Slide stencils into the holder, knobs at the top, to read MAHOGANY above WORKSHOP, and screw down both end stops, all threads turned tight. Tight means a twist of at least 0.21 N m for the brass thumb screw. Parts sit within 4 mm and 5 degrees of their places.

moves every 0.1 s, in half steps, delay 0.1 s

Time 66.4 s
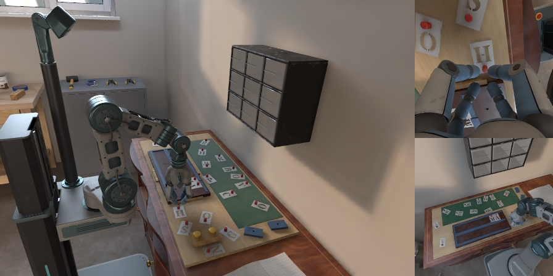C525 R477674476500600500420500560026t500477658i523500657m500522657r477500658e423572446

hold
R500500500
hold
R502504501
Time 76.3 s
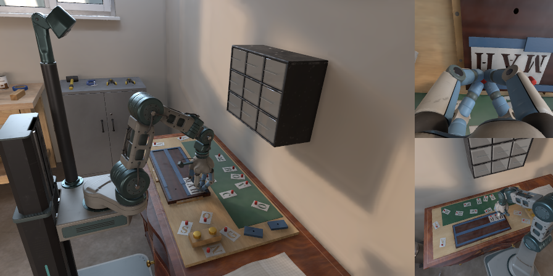C525 R499678506500600500537500593006t500488657i512500657m500513657r486500657e450575469

R486500535
R490502524
R495500513t500506497i491500496m500489495r509500496
Rt500502499i497500498m500496498r503500498
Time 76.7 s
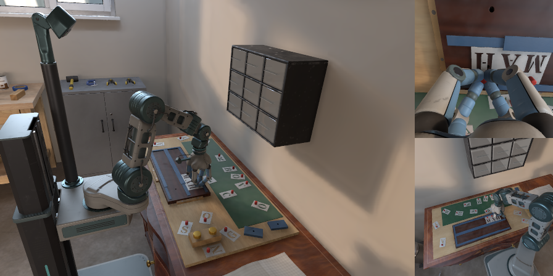C525 R497678513500600500537500593006t500488657i512500657m500513657r486500657e451575473

R502498501t500499500i501500500m500501500r499500500
Rt500497500i503500500m500503500r497500500
Rt500495500i505500500m500505500r495500500
R500500500t500491500i510500500m500509500r491500500
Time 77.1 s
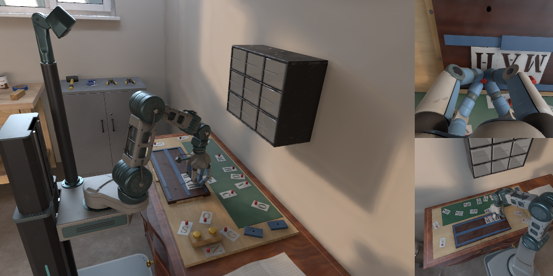C525 R496678514500600500537500593010t500486657i514500657m500515658r484500657e451575473

Ri508500500m500507500r494500500
Rt500496500i505500500r497500500
R500496500m500501500
R500482496
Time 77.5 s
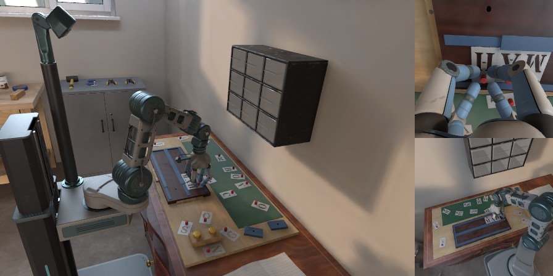C525 R496678514500600500537500593026t500478657i522500657m500522657r477500657e451575473

R501466487500504500500
R506466464500524500500
R510474439500546500500
R512486423499568502500
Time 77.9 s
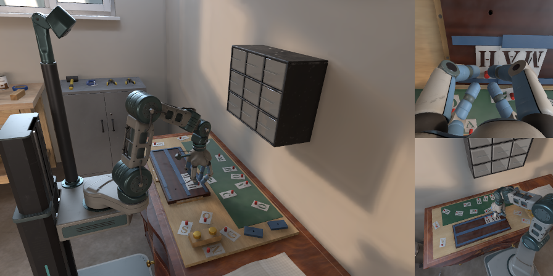C525 R497673511500600500543499590026t500478657i522500657m500522657r477500657e448574469

R513494421499584502500
R513500425500590500500e488500467
R512500429498592499500e489500469
R511500431500594500500
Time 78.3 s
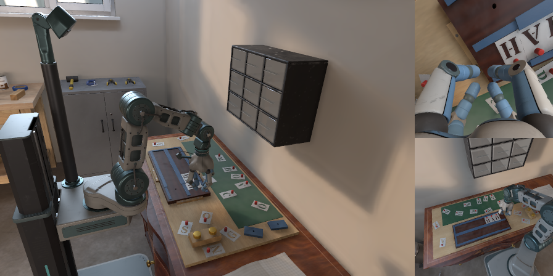C525 R500671495500600500585500553026t500478657i522500657m500522657r477500657e444573462

R511500435500594500500
R510500433500594500500
R511500431500594500500
R513500427500594500500
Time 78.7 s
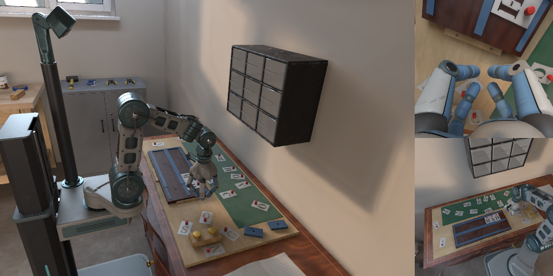C525 R502671480500600500599500487026t500478657i522500657m500522657r477500657e442573457

R513502425499590502500
R511506427499578502500
R510514435498564499500
R508524456498540499500
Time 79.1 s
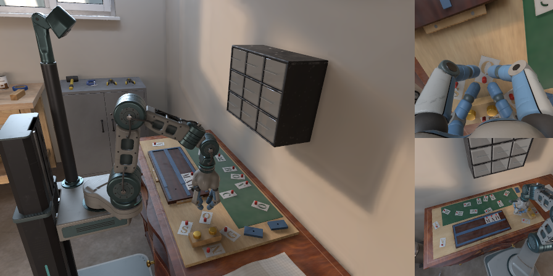C525 R504671465499600501571501430026t500478657i522500657m500522657r477500657e441573454

R505528478498520499500
R500518494
R500506500
hold
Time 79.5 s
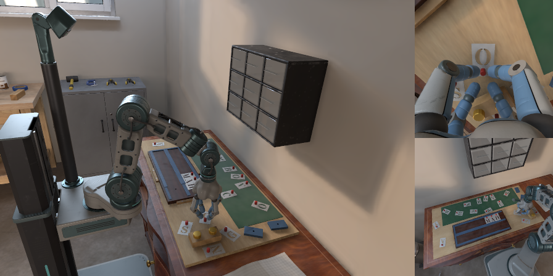C525 R505676459500600500556500417026t500478657i522500657m500522657r477500657e444573453

hold
hold
R498516499
R496534498
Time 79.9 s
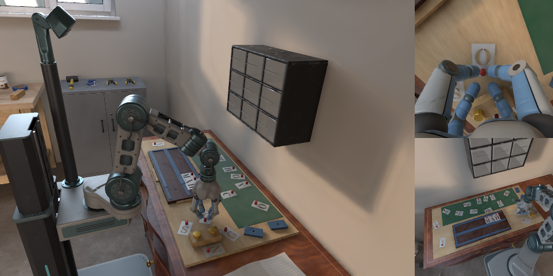C525 R505676459500600500556500417026t500478657i522500657m500522657r477500657e444573453

R498532499e516506493
R498520499
R500508500
hold
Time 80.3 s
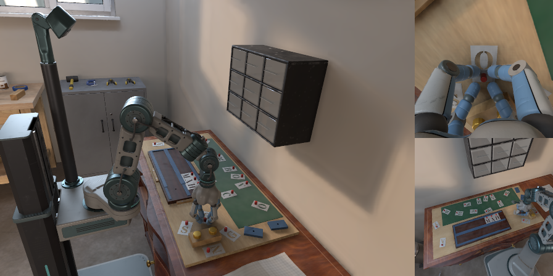C525 R505682458500600500556500417026t500478657i522500657m500522657r477500657e447574453

hold
Rt500505500i495500500m500495500r504500500
hold
Rt500505500m500495500
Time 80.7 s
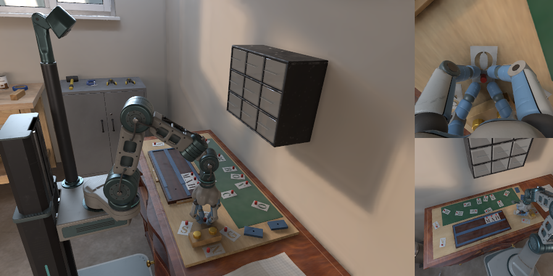C525 R505682458500600500556500417021t500480657i520500657m500520657r479500657e447574453

Rt500505500i495500500m500495500r504500500
Rt500505500i495500500m500495500r504500500
Rt500505500i495500500m500495500r504500500
Rt500505500i495500500m500495500r504500500
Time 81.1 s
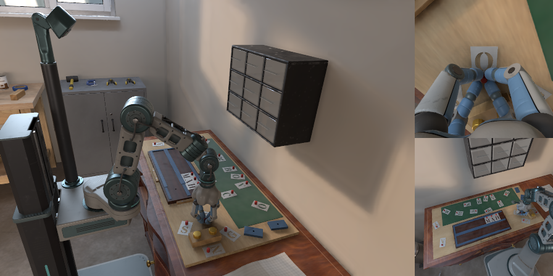C525 R505682458500600500556500417010t500486658i515500658m500515658r483500657e447574453

Rt500500499i500500499m500500499r504500501
Rt500499499i500500499m500500499r504500500
Rt500504498i495500498m500494498r502500499
Rt500508497i490500496m500489496r506500496
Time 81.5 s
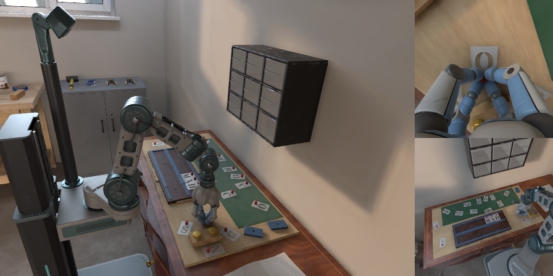C525 R505682458500600500556500417010t500486657i515500658m500515658r486500658e447574453

Rt500509497i487500495m500487495r508500495
Rt500509496i488500494r509500494
Rm500488494r509500495
Ri488500494m500487493
hold
Rr510500495
R500496500t500509496
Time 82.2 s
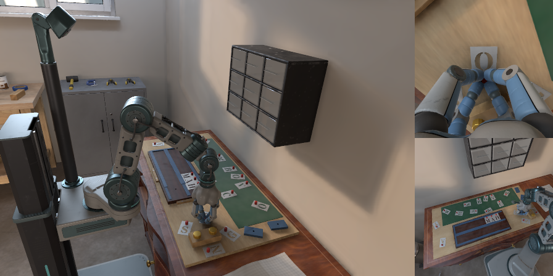C525 R505682458500600500556500417007t500488658i513500658m500513658r487500657e447574453

R499478502i487500493m500486492
R499458508500496500500r511500494
R497448529500474500500t500510495i486500493
R496450552500446500500i486500492m500485492r512500494
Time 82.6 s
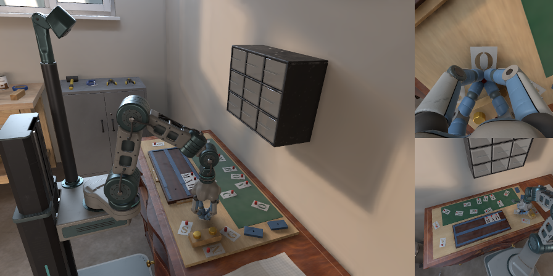C525 R505676460500600500559500419006t500488658i513500658m500513658r487500657e444573453

R496468568500420500500i485500492
R494488571500402500500
R494500567501396503500
R494502562501396503500
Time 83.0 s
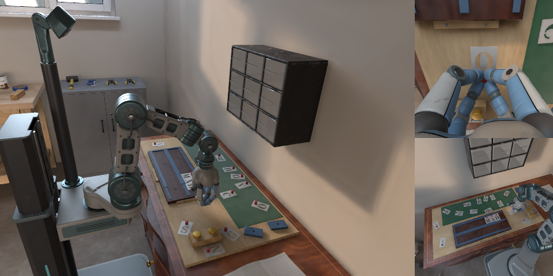C525 R504671473501600500595499468006t500488658i513500658m500513658r487500657e441573455

R495500560500396500500
R495500560500396500500
R495500565500396500500
R496500568500398500500
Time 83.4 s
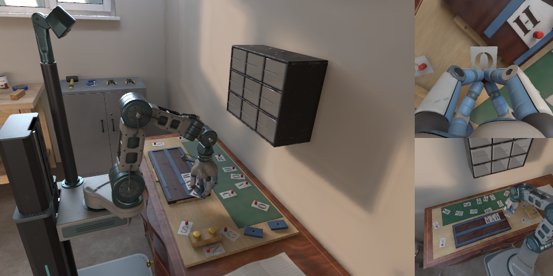C525 R502671486500600500591500542006t500488658i513500658m500513658r487500657e444573459

R493502569500406500500
R494508567502418501500
R497518550502444501500
R499524530500472500500
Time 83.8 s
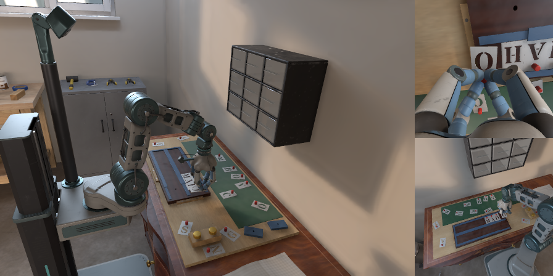C525 R501672501500600500547500588006t500488658i513500658m500513658r487500657e447574465

R498518514
R498506504501498498500
R498500499
hold
